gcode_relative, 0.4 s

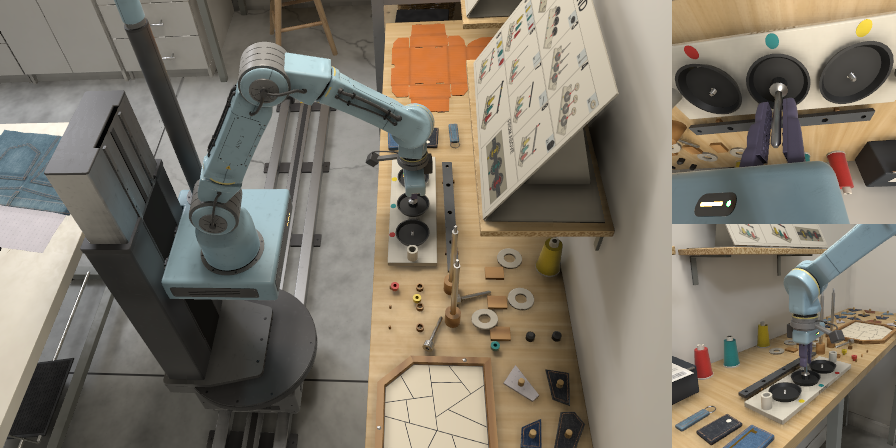R 526 45 73, 0 0 -100, -9 100 0, 14. Base. Camera 535 -960 1169, -13 63 -77, 99 8 -10

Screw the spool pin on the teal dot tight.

G91 G1 X-4.3 Y-3.0 Z0.0 A0.0 B0.2 C46.3 S13.7
